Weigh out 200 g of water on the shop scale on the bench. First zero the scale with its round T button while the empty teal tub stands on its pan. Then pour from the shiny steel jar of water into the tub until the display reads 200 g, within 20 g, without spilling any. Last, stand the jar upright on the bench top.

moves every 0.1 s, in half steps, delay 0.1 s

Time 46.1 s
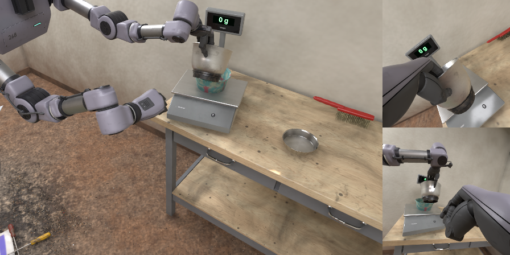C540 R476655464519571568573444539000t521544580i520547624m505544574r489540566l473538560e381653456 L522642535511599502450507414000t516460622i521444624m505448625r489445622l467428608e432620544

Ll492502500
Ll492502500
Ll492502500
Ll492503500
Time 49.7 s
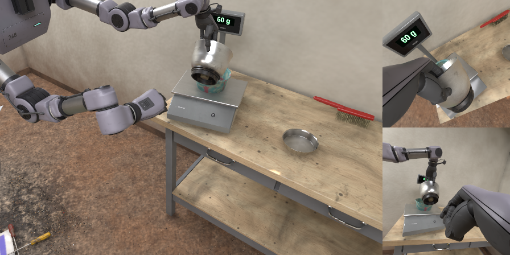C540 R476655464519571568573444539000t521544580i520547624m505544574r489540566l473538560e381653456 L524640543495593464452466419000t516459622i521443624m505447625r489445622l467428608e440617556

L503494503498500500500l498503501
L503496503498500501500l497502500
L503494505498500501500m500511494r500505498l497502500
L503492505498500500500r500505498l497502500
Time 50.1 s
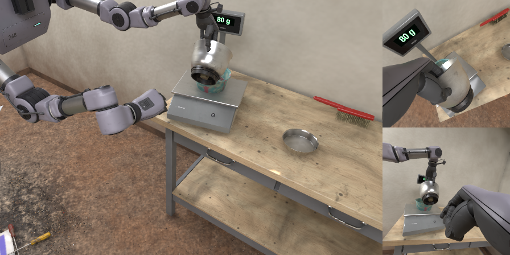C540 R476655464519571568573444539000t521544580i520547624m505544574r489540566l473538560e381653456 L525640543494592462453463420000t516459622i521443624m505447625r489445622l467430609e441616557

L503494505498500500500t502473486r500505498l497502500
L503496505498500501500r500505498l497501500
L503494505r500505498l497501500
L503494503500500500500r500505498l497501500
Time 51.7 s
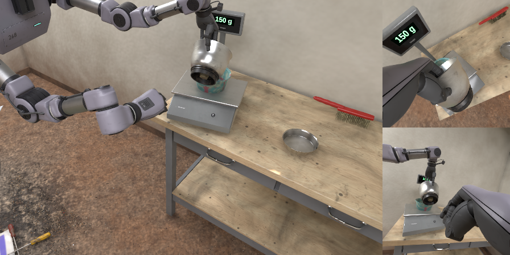C540 R476655464519571568573444539000t521544580i520547624m505544574r489540566l473538560e381653456 L524640544492591459453460421000t516459622i521443624m505447625r489445622l467431609e441617559

Lr500505498l496502500
Lr500505498l496501500
Lr500505498l496502500
Lt502474486r500505498l496502500
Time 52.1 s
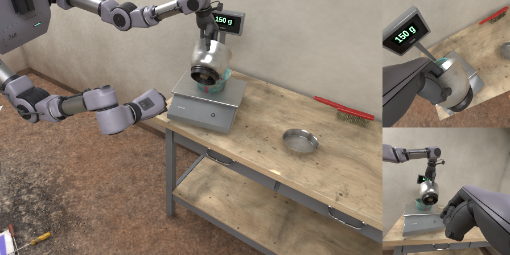C540 R476655464519571568573444539000t521544580i520547624m505544574r489540566l473538560e381653456 L524640544492591459453460421000t516459622i521443624m505447625r489445622l467430609e441617559

L503494503500500500500r500505498l496502500
L503494505498500500500r500505498l496502500
L503496505498500501500r500505498l496502500
L501496502498500501500r500505498l496502500
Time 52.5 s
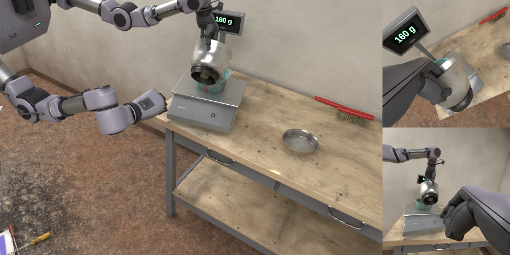C540 R476654464519571568573443539000t521544580i520547624m505544574r489540566l473538560e381653456 L525640545492590457453459422000t516459622i521443624m505447625r489445622l467431609e441617559

L503494503l496502500
L503494505498500500500l496502500
L503496505498500501500l496502500
L503496505l496502500
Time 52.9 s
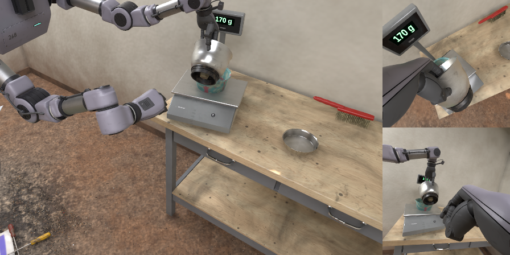C540 R476654464519571568573444539000t521544580i520547624m505544574r489540566l473538560e381653456 L525640545492589455453457423000t516459622i521443624m505447625r489445622l467431609e442617560

Ll496502500
L501494502500500500500r500504498l496502500
Ll496501500
Lr500504498l496501500
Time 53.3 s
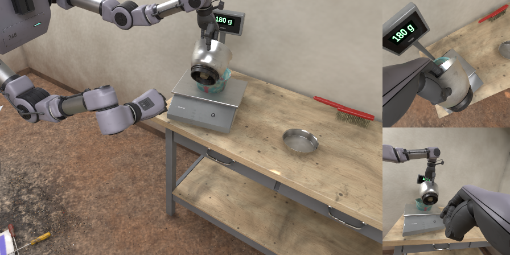C540 R476655464519571568573444539000t521544580i520547624m505544574r489540566l473538560e381653456 L525640545491589454453456423000t516459622i521443624m505447625r489445622l467431609e442616561

Lr500504498l496502500
Lt502474487r500504498l496502500
Ll495502500
L500496498502500499500r500504499l495502500
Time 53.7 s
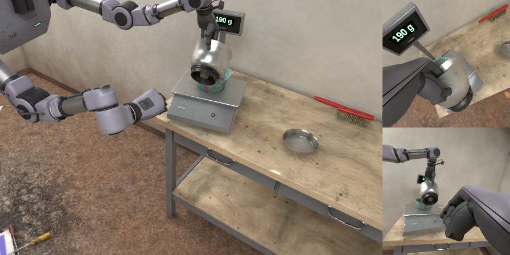C540 R476655464519571568573444539000t521544580i520547624m505544574r489540566l473538560e381653456 L525640545491589455453456423000t516459622i521443624m505447625r488445621l467431609e442616561

L500494494507500498500r500504499l495502500
L497494487514500495500l495502500
L493492480521500491500l495502500
L490492473528500488500l495502500
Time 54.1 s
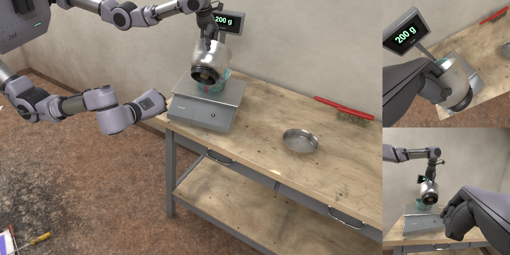C540 R476654464519571568573443539000t521544580i520547624m505544574r489540566l473538560e381653456 L524640544493592461453462421000t516459622i521443624m505447625r488445622l467431609e441616559

L490490473530500489500r500505498l495502500
L492488475530498489500l495502500
L493492478530498489500r500504498l495502500
L493496478530500489500r500504498l495502500
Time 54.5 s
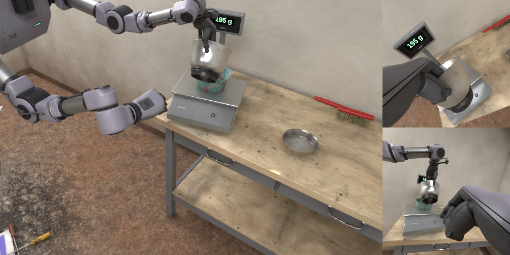C540 R476654464519571568573444539000t521544580i520547624m505544574r489540566l473538560e381653456 L522639539501598480451483414000t516459622i521443624m505447625r489445622l467431609e437617551

L495502480528500488500l495502500
L496504484525500490500m500510494r500504499l495502500
L497504489520500493500r500503499l495502500
L498502493514500493500r500504499l495502500
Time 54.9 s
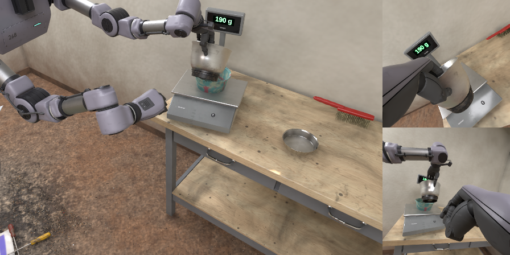C540 R476655464519571568573444539000t521544580i520547624m505544574r489540566l473538560e381653456 L521641536508600499450503413000t516459622i521443624m505448625r489445622l467431609e434618545

L499500496509500496500r500504498l495502500
Lr500504498l495502500
Lr500504498l495502500
Lr500504499l495502500
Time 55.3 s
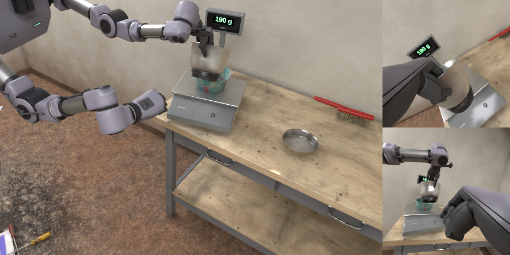C540 R476654464519571568573444539000t521544580i520547624m505544574r489540566l473538560e381653456 L521642535509600503450507413000t516459622i521443624m505448625r489445622l467431609e433618544

Lr500504499l494502500
Ll494502500
L501494502l494502500
Lr500505498l494502500
